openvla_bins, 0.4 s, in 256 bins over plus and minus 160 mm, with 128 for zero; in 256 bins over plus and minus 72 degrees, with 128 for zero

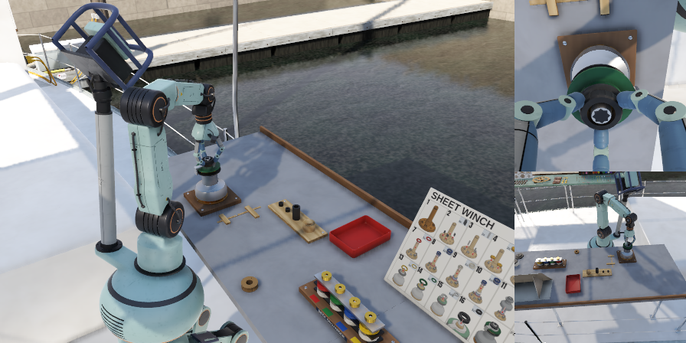R -183 -47 1670, 4 87 49, -100 -1 9, 42, tips 0 -28 146, 25 15 146, -26 16 146. Base. Camera 941, -5 -87 -49

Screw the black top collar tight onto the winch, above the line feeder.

128 129 127 131 207 172 48 128 128 128 128 128 128 128 128 128 128 128 128
